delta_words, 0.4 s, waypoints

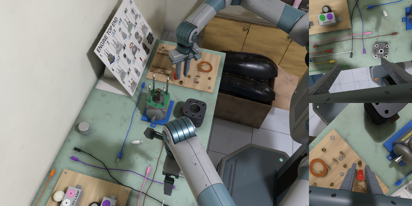R 132 1030 891, 1 100 0, -92 0 -40, 28. L 65 893 356, 0 100 0, 29 0 96, 128. Base. Camera 1924, 0 82 58, 100 0 0

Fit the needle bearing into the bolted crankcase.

R right 2 down 34 away 2 cw 2 L right 0 tipaway 0 B500500500
